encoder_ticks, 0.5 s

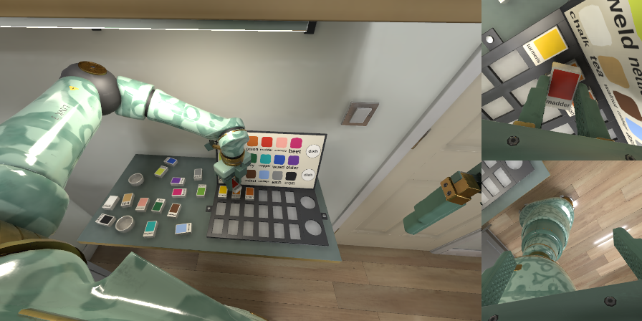R joints 108 49 -72 132 -111 131 -140, 294 -186 346, 0 0 -100, 0 -100 0, 110. L joints 98 39 -121 103 -113 74 -69, 440 204 69, 0 0 -100, 93 -38 0, 29. Torso joints 426. Base. Head 24 46. Camera 112 33 565, 63 28 -72, 41 -91 0
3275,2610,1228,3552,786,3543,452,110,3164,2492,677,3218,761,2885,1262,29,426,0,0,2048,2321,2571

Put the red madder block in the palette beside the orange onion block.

3274,2609,1228,3551,786,3543,453,110,3139,2288,684,3049,842,2860,773,1,426,0,0,2048,2320,2571
